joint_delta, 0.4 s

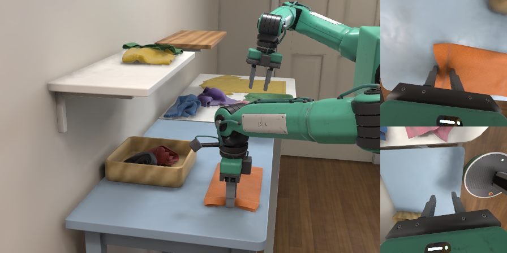R joints 110 43 -95 127 -81 85 -17, 457 -135 985, 14 4 -99, -97 -17 -15, 40. L joints 100 73 -114 117 88 -75 43, 480 390 813, 0 -4 -100, 0 -100 4, 32. Torso joints 535. Base. Camera 376 1408 1328, 19 -93 -31, -98 -21 1

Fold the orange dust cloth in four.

R500500500499500500499500 L494495501503501508506491 B500500500
